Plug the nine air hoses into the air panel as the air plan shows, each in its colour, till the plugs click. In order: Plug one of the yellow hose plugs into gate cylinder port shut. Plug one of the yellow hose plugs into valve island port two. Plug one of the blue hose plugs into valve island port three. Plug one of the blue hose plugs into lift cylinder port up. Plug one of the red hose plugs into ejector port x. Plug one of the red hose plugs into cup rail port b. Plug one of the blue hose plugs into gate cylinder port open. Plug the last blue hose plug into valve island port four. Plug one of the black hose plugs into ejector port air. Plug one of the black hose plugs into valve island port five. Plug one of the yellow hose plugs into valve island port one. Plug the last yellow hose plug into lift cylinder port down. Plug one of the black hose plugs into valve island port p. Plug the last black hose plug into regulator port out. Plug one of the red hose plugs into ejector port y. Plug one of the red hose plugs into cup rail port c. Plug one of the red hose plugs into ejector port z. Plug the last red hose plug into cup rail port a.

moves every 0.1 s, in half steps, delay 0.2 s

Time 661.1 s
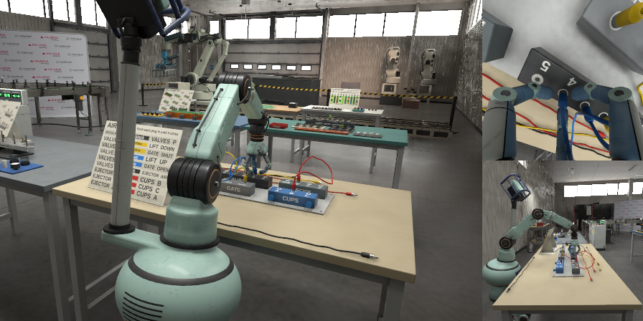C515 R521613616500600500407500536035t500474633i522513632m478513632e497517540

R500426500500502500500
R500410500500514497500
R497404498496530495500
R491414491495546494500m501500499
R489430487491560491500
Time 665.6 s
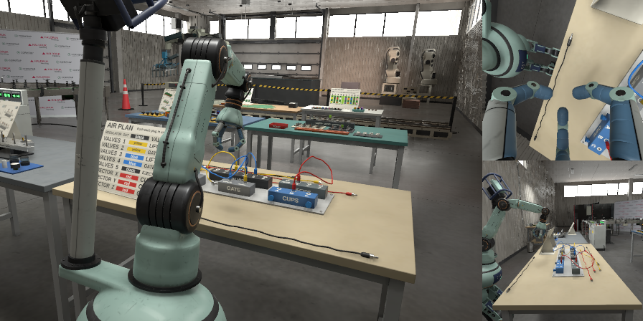C515 R485572535476593473563536568033t500475632i522512633m479512632e479495470

R457540461493568513500
R461548469495568514500
R465558477497568515500
R469566485498568513500
R471574496501568513500
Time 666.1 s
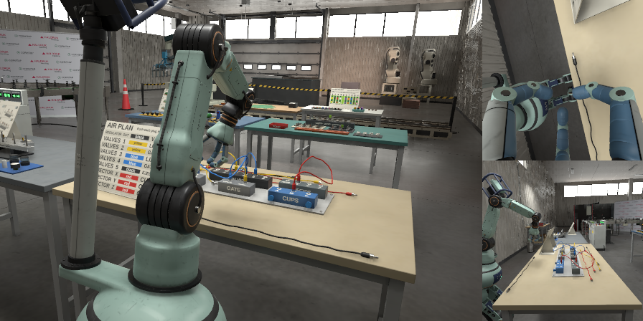C515 R473584526453588491586548515033t500475632i522512633m479512632e477489458

R473580503503564512500
R471594506503554510500
R471602509503540507500
R473596510503520502500
R476582510
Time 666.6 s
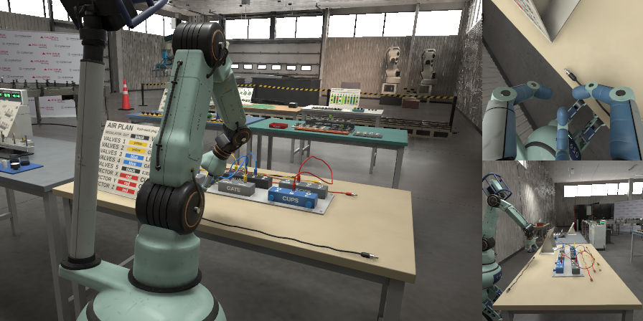C515 R465607527446582519577557470033t500475632i522512633m479512632e479491461

R481560509
R486540505
R493520503
R497506500
R500500500500500500500
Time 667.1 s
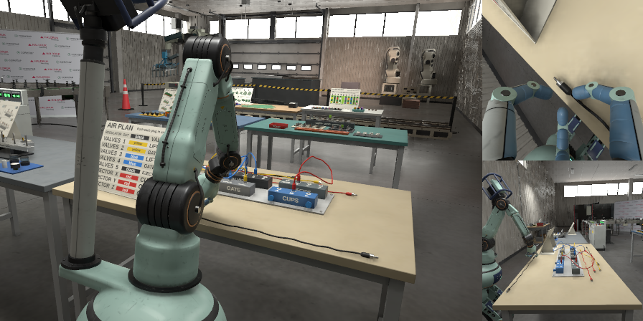C515 R460622529447582521576557469033t500475632i522512633m479512632e481496472

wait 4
R499500502
hold
hold
hold
R499500502t500501500i497499499m502499500
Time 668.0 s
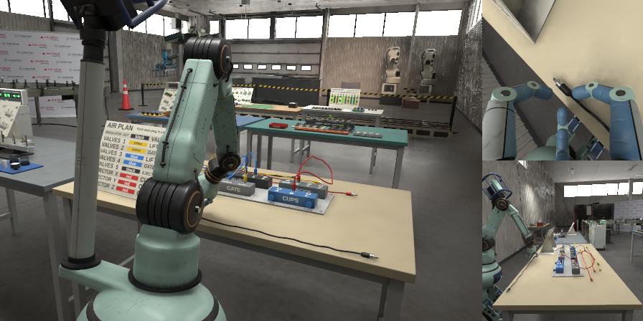C515 R460622529447582521576557469033t500475632i522512633m479512632e481496472

R496504502500502500500t500506497i491495495m508495496
R493506503t500502499i497498498m503498499
R493506503502502501500t500507497i491495495m509495495
R495506504t500500501i499500501m501499501
R495508504500502500500t500505499i493496498m507496497
R492508504t500498503i505503504m495503504
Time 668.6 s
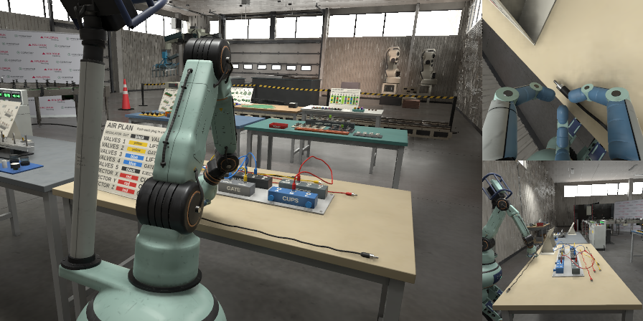C515 R459624530447582523575558468017t500481630i513508629m487508629e481497473

R492508504500502500500t500498502m495503503
R493506503
R493506503500502500500
R496508502500502500500
R499510502
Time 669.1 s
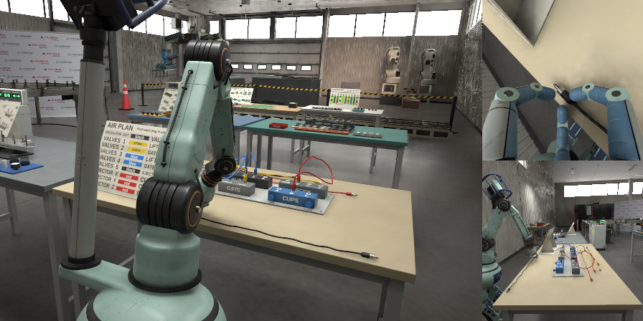C515 R457626531447582523575557467026t500479633i518511633m482510632e481498475

R500510500
R500510500
R500510500
R500510500
R500508500
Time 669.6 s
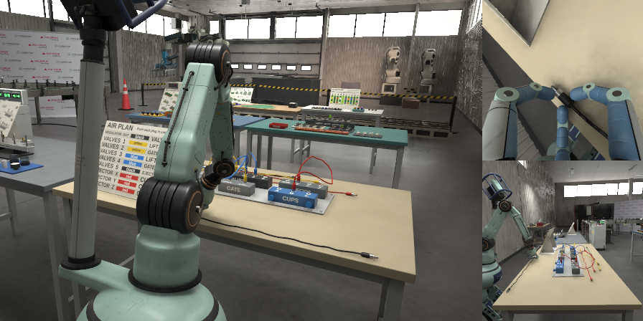C515 R457628531448582523575557466026t500479633i518511633m482511633e481500478

R499498502
hold
hold
hold
hold
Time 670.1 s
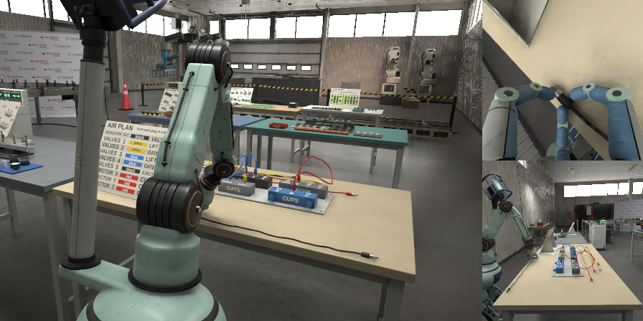C515 R457628531448582524575557466026t500479633i518511633m482510633e481499478

hold
Rt500506500i496497500m504498500
R501500498
R502500497i496497500m504497500
R501500498t500504500i495498500m504497500
Rt500504500i495498500m504497500
Rt500504500i498499500m502499500
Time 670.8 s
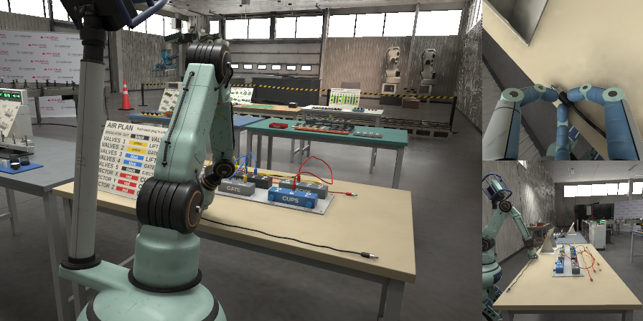C515 R457628531448582524575558466015t500485633i514508633m486508633e481499477

Rt500500499i498499499m502500499
R500502500t500502497i495498496m505498496
Rt500503497i493497495m507497495
Ri493497495
Ri492497495m508497495
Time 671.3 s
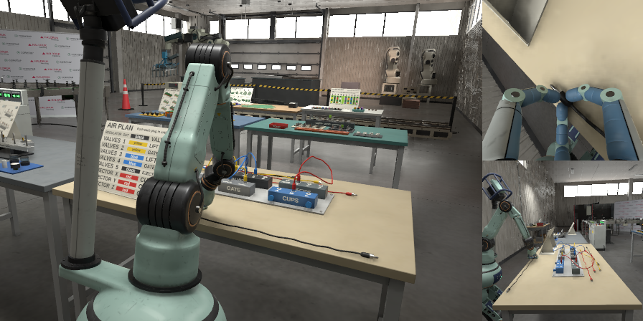C515 R457628531448582524575557466012t500488631i513506633m487506633e481500478

Rt500502499
Ri491497494
R501494498m509497495
R505482496t500501500
R511464495
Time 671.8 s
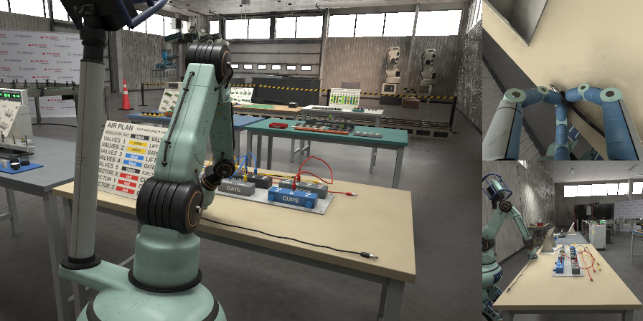C515 R457628530448582524575558466010t500489630i513506633m487506633e481499477

R515448493m509498494
R521430491
R525414489t500500501
R527404487498500496500
R528398488494500491500
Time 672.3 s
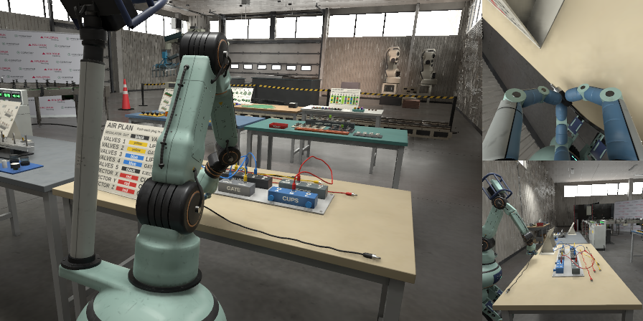C515 R462612528448582524575558466010t500489630i513506633m487506633e479491463

R530396490492500484500i490498494
R532398493489500475500
R539402501485500469500i490499494
R549410514483500465500
R560422529481500464500m509499494
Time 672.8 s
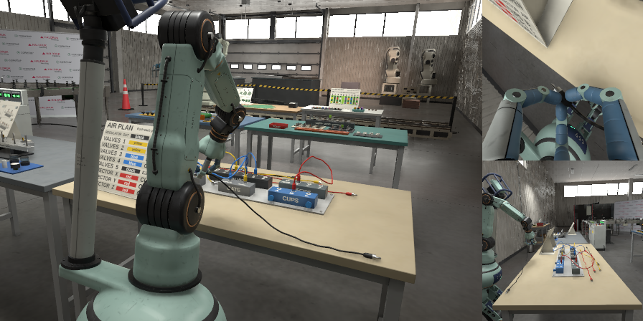C515 R471584526464592517583540462010t500489630i513506633m487506633e472485442

R572440544483500463500m510499494
R576460555483500465500
R576480562483500468500
R570492560487498473500
R557500551492498480500t500499501
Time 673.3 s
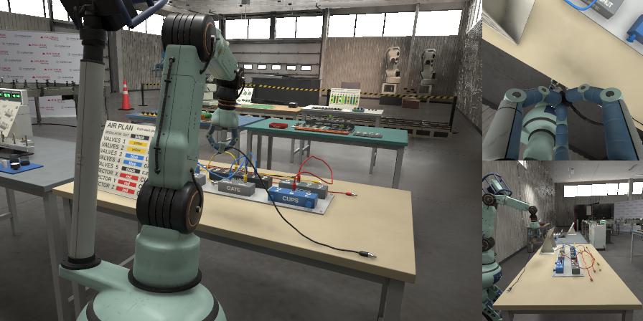C515 R491570537494600502591506458010t500489630i513506633m487506633e475488454

R537502534495500486500
R517502517
hold
hold
hold
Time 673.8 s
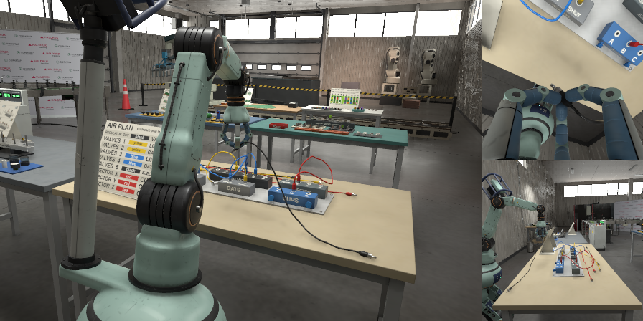C515 R500570545504600498591495459011t500489631i513506633m487506633e477491463

hold
hold
hold
B502499500
Rt500499501m511499493 B511497500
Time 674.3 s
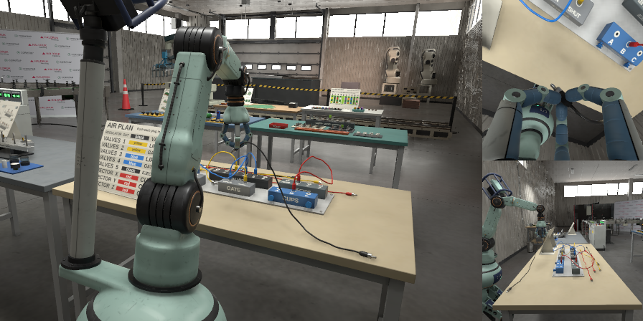C515 R500570545504600498591495459011t500489631i513506633m487506633e477491463

B525493500
B539490499
B550487499
B556485499
B556485499
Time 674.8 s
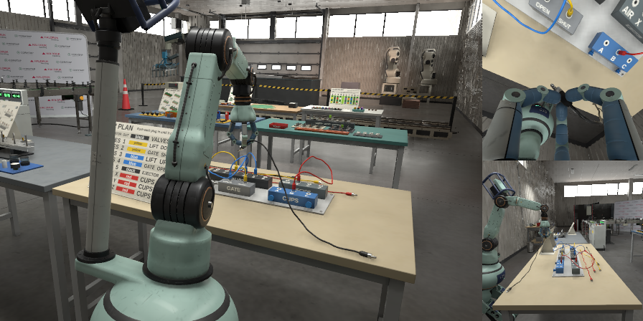C515 R510570557505600498591495459011t500488631i513506633m487506633e487491475

B552486499
B544488499
B533491500
B519494500
hold
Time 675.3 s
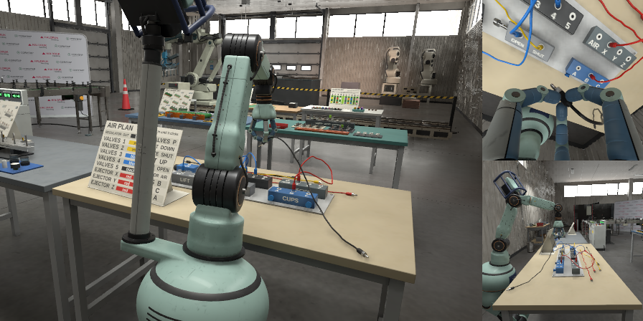C515 R529570578504600498591495458011t500488631i513506633m487506633e505491496

hold
hold
hold
hold
hold
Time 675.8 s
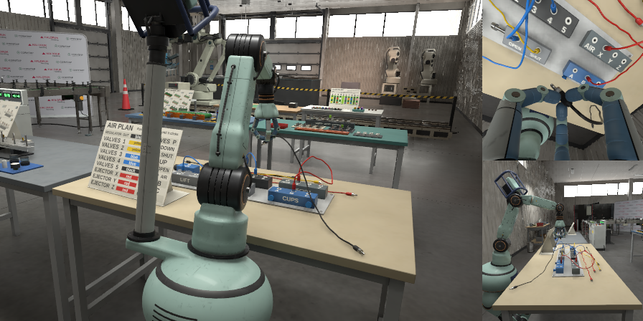C515 R529570579504600498591495458011t500488631i513506633m487506633e506491497

hold
hold
hold
R523500519495500489500
R548500540491500479500
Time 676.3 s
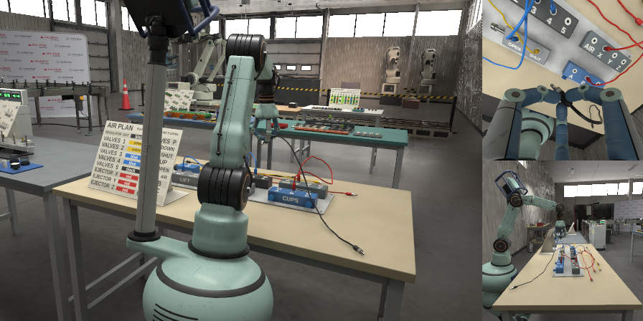C515 R529570579504600498591495458011t500488631i513506633m487506633e506491497

R565508560483500468500
R575518567479500458500
R577540568478500449500t500500501
R569562562477500446500
R550586546481500452500i489499494
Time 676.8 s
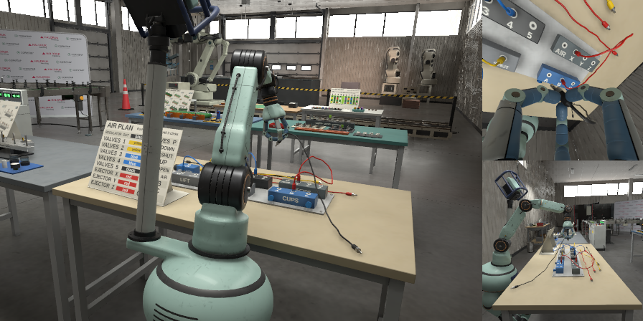C515 R547574593535592483584461462011t500488631i513506633m487506633e509505520

R532600531485498459500
R518602516492498474500
R505588506497498490500
R502568501
R503546500
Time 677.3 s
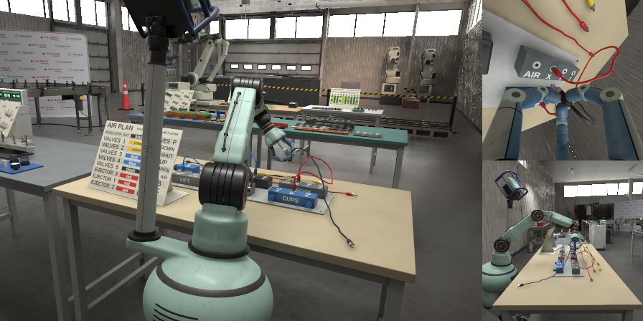C515 R556598601560575472568434468011t500488632i513506633m487506633e508522537

R501524498
R500508500
hold
hold
hold
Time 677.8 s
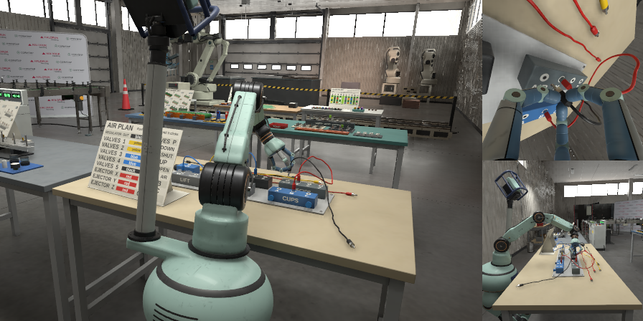C515 R557604601560575473569434469011t500488632i513506633m487506633e508524538

hold
R498500499
R500500497m510499494
R500500497
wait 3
R496504502
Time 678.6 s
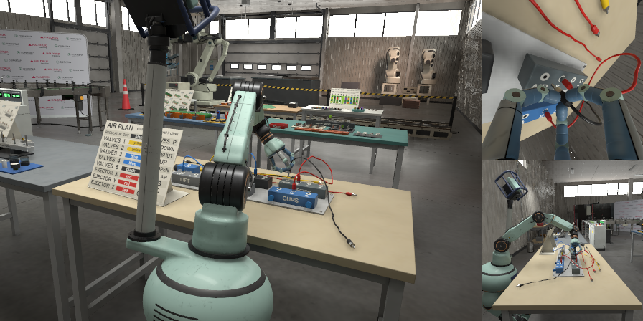C515 R557604600560575473569434469011t500488632i513506633m487506633e508524538

R492510504503500500500
R489512505
R489512505
R490512503501500498500
R492512504
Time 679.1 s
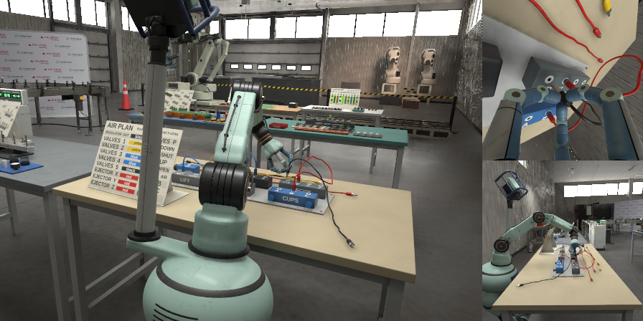C515 R555607601560576474568434468011t500488632i513506633m487506633e508525539

R493508503503500500500
hold
hold
Ri490499494
hold
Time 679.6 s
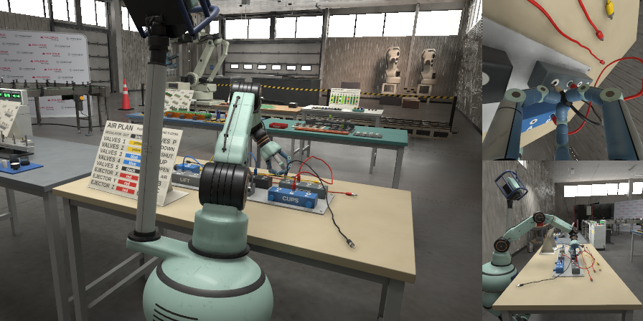C515 R553608602560576475568435467011t500488632i513506633m487506633e507525539

hold
R503500500499500502500
R506502499498502506500
R507504497497502510500
R508502499499502512500
R506502499499500509500
R501504498499500504500
R501504498
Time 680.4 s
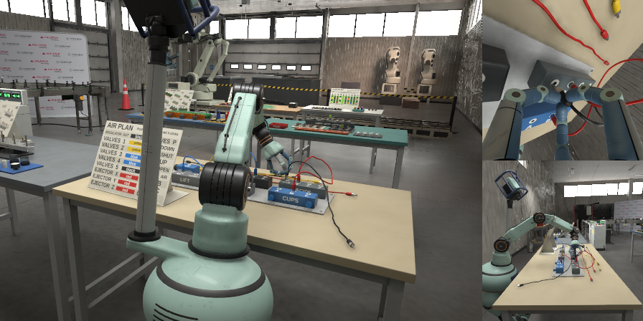C515 R555609601555579473572439467011t500488632i513506633m487506633e509526539

R500504500
R500504500
R500500500
Rt500500499m510499494
hold
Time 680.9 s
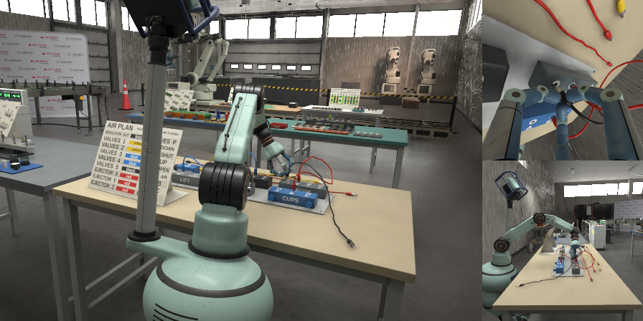C515 R555610601554580473573440467012t500488632i513507633m487507633e509526539

hold
hold
hold
hold
hold
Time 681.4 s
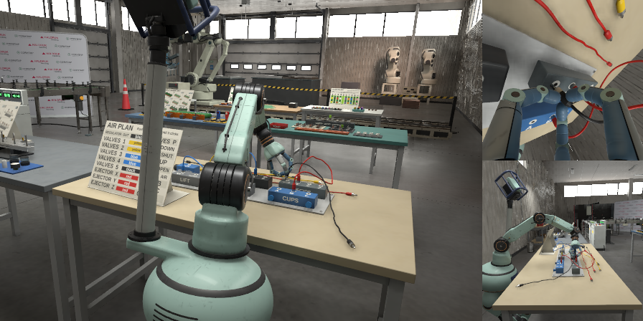C515 R555610601554580473573440467012t500488631i513507633m487506633e509526539

R500502500t500500501
hold
R500502500
R500504500
hold
hold
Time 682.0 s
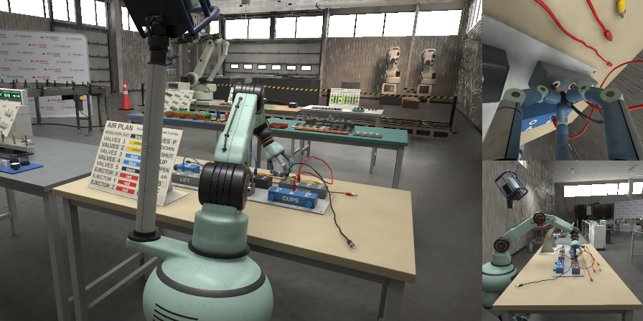C515 R555610601554580473573440467012t500488631i513507633m487507633e509526539

hold
hold
R498496499
R498490499
R494490501
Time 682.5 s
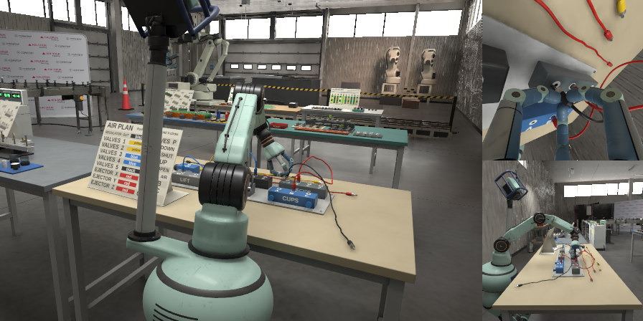C515 R555610601554580473573440467012t500488631i513507633m487507633e509526539

R490494503
R488496506
R490498507
hold
hold
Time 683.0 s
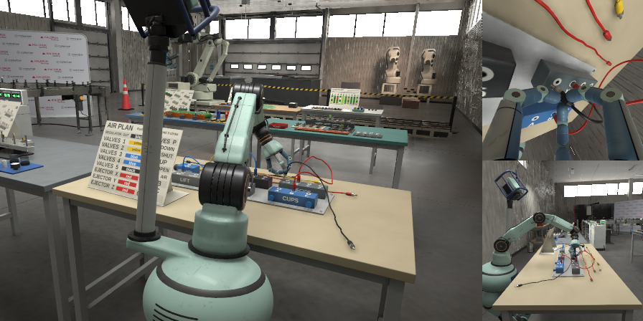C515 R552608602554580473573440467012t500488632i513507633m487507633e508526539

hold
hold
R501500498
R505502496501500496500
R510502497501500491500
R510504497501498491500
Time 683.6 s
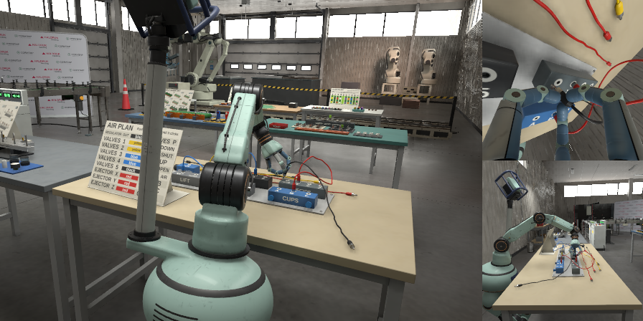C515 R553609602555579473572439467012t500488632i513507633m487507633e508526539

R508504496503498492500t500501500
R508502496503500492500
R507504497502500494500
R503506500501500496500
R503504500
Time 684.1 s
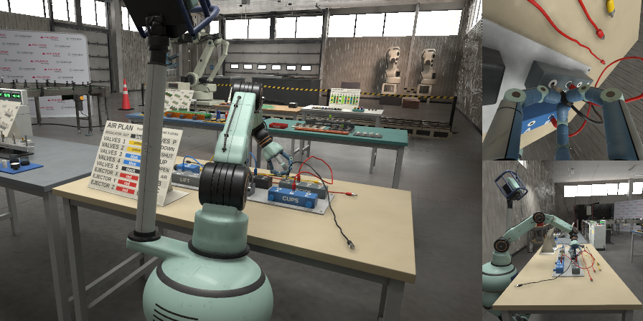C515 R555609601560576475568435466012t500488632i513507633m487507633e508525539

R500504500
R500504500
R500504500
R500500500
hold
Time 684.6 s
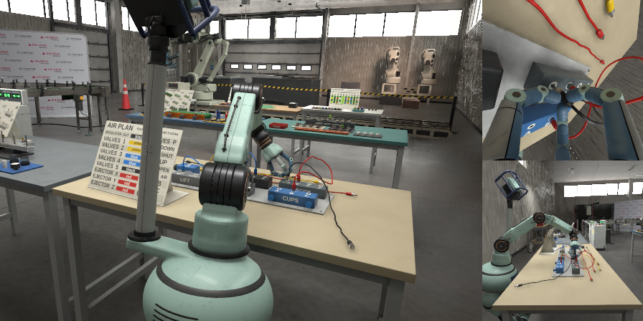C515 R555610601561575475567434466012t500489632i513507633m487507633e508525539

hold
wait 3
R500498500
R500494500
R501494498
R504498498499502502500
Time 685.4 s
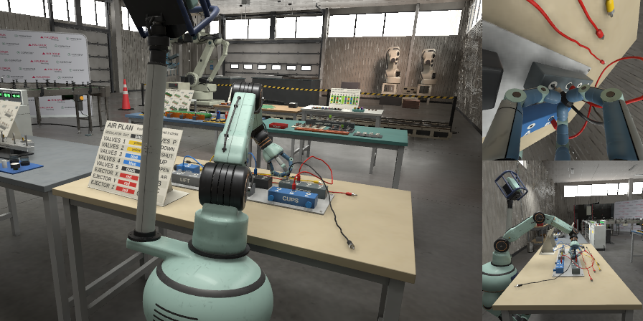C515 R555610601561575475567434466012t500488632i513507633m487507633e508525539

R504502498
R503504500
R500506500
R500506500
R500506500
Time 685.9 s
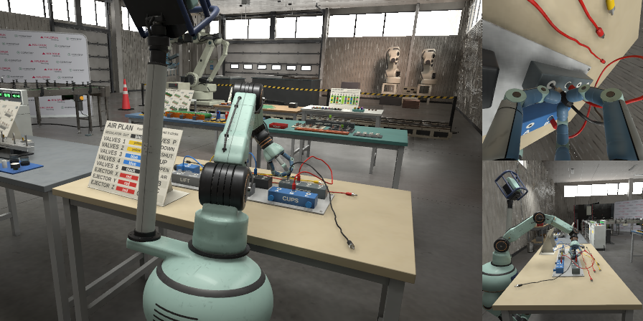C515 R556610600560575474567434466012t500488632i513507633m487507633e508525539

R500506500
R499506502t500502498i492495495m508496495
R500500500
Ri492495494
R500500500
